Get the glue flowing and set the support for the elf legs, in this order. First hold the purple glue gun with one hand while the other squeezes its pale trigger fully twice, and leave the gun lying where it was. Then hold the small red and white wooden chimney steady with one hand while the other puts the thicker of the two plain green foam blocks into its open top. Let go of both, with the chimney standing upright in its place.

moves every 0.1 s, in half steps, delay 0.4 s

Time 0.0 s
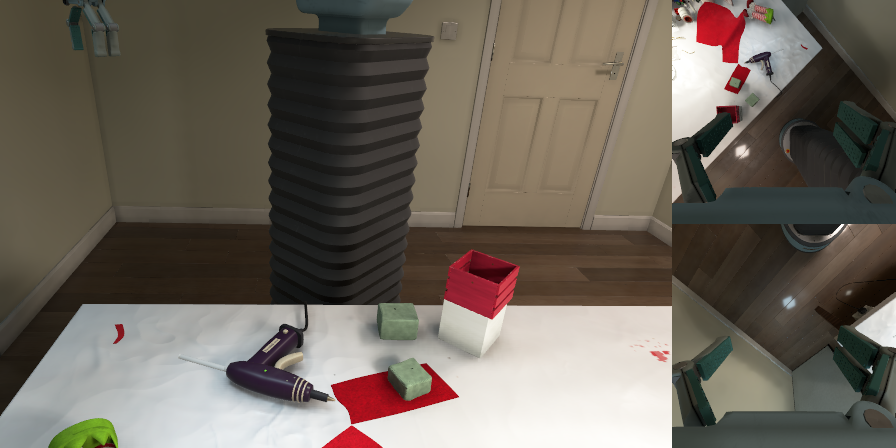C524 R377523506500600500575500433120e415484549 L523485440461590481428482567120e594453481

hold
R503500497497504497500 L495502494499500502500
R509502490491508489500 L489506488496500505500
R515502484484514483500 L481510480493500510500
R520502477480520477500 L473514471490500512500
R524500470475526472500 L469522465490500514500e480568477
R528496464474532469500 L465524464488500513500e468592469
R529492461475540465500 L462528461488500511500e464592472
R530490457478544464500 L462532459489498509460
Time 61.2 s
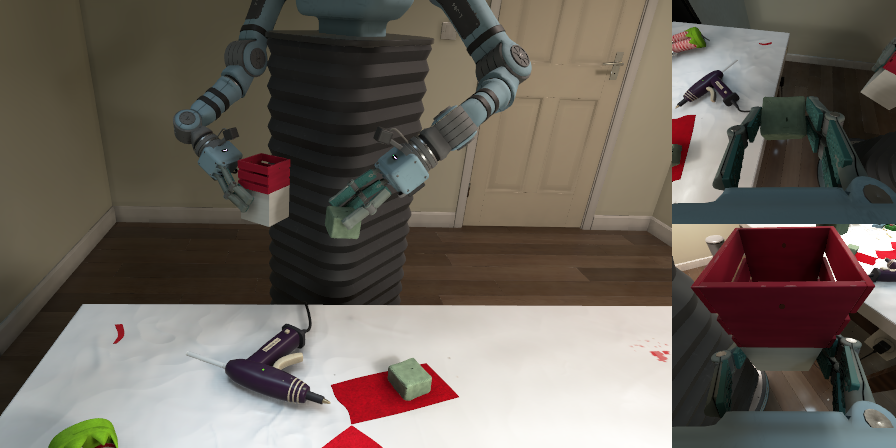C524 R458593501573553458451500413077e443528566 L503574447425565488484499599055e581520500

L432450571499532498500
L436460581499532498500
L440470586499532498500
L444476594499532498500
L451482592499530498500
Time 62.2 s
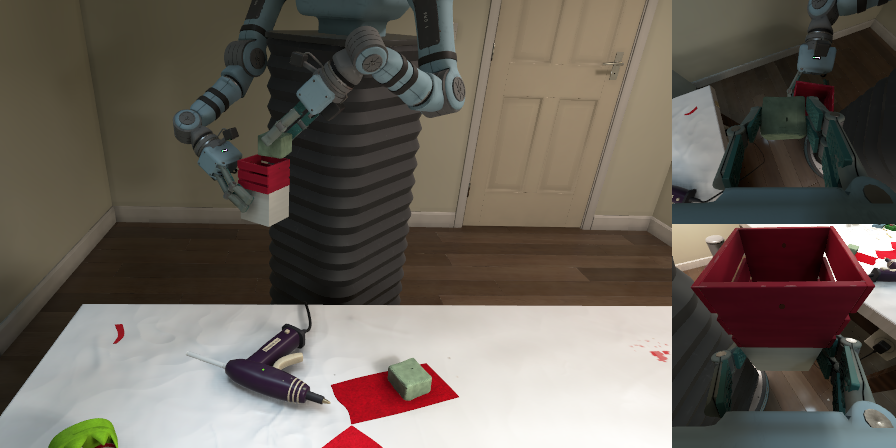C524 R458593501574553458451500413077e443528566 L470553485434571525538503592055e549536508

L494524519
L498522506502502501500
L502514501
L502506501
hold
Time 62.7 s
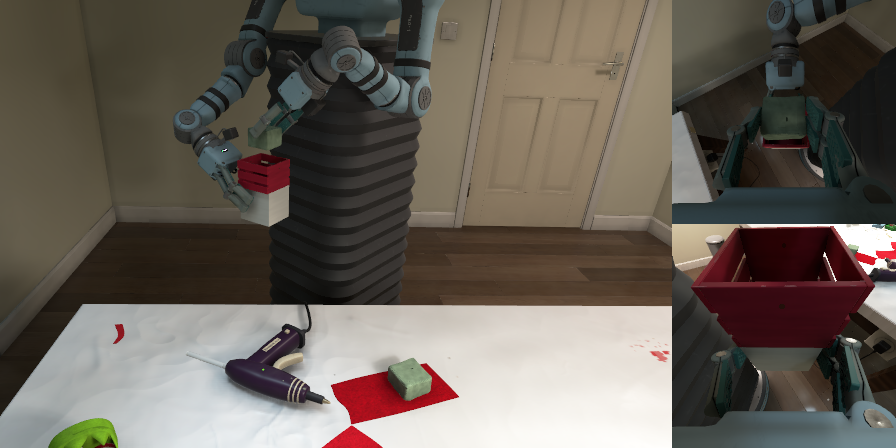C524 R458593501573553458451500413077e443528566 L465555498438571534550502587055e538539518

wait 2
L499506502498500501500
L501514502496502505500
L503520503498502506500
L503522503499502504500
L501520502
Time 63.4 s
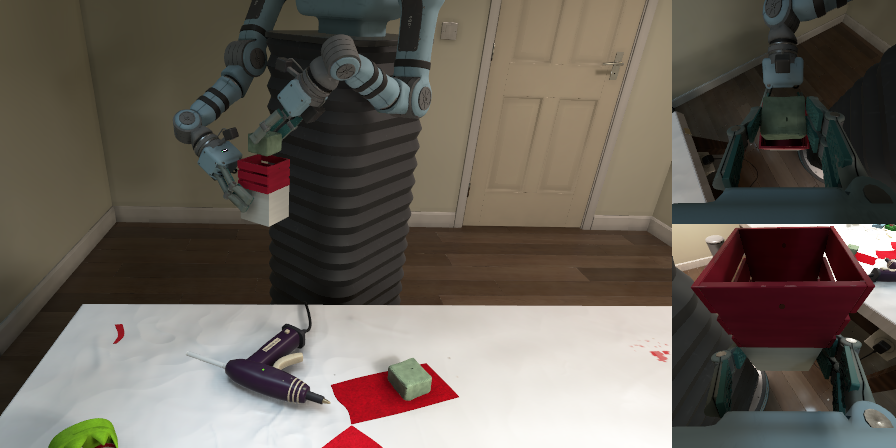C524 R458593501574553458451500413077e443528566 L465557498438570534550502587055e539539519

L499516502
L500512500
L500508500500498500540
L500504500500500500540
L500502500500500500540
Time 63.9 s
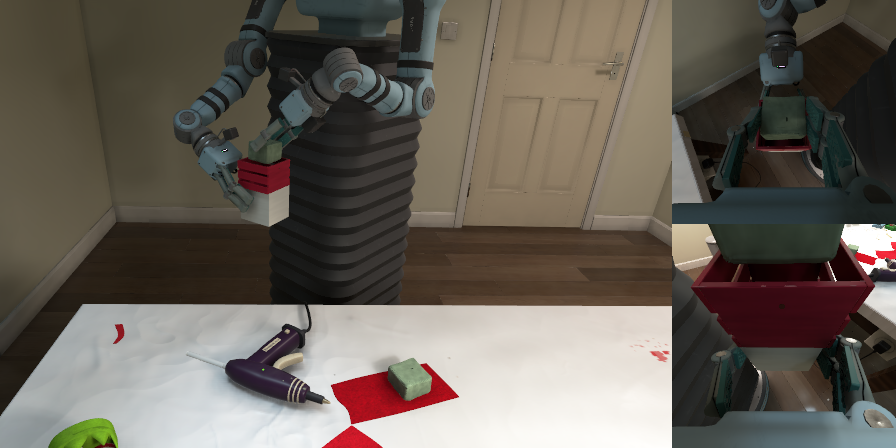C524 R458593501573553458451500413077e443528566 L465563498436569535551505586055e541540521

L500500500500500500536
hold
hold
hold
hold
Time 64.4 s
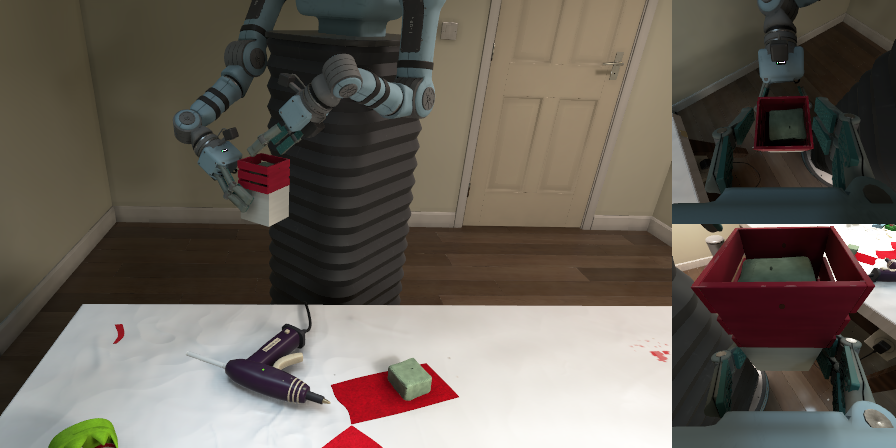C524 R458593501573553458451500413077e443528566 L465564498436569534551505586095e542540521

L498514501
L495530503500498500500
L493538502
L493538502501498498500
L495534503502498499500
L495528503
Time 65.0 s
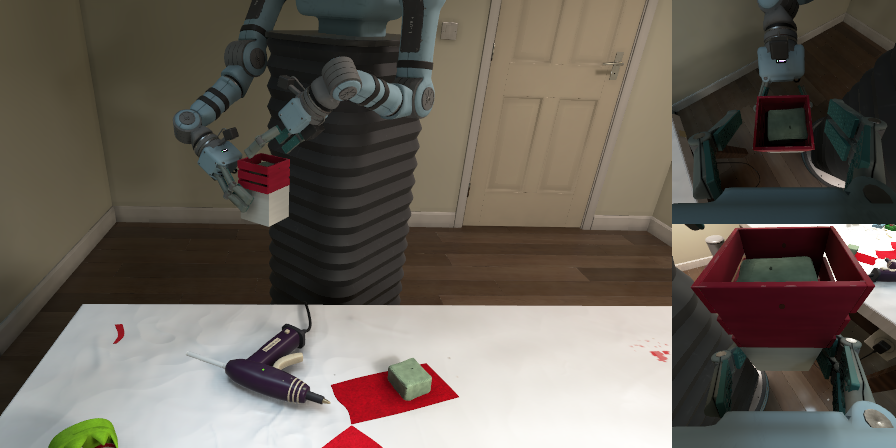C524 R458593501573553458451500413077e443528566 L464568499436569534551504586103e541540522

L498520501
L498512499
L500506500
L500502500
hold
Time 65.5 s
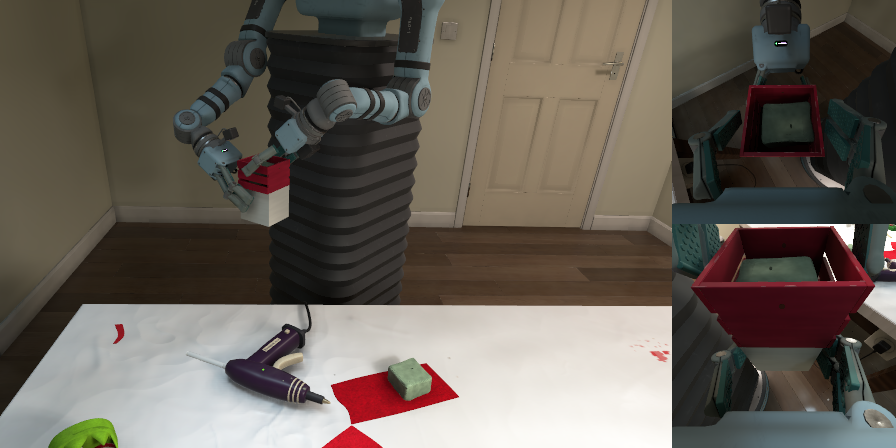C524 R458593501573553458451500413077e443528566 L463576499436568535550503586103e540540524

L500500500500500500467
hold
hold
hold
hold
hold
